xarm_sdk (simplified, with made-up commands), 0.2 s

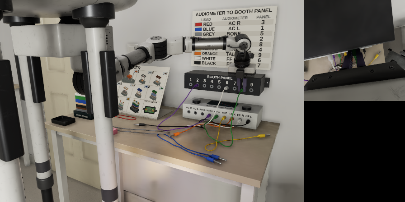R 830 -363 192, 33 0 -95, 0 -100 0, 13. Base. Camera -361 -603 438, 82 51 -26, 52 -85 -1
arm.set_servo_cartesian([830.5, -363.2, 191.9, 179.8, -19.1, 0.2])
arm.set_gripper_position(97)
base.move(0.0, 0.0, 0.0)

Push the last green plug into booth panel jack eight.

arm.set_servo_cartesian([830.6, -362.8, 190.8, 179.5, -20.1, 0.3])
arm.set_gripper_position(213)
base.move(0.1, 0.0, 0.0)
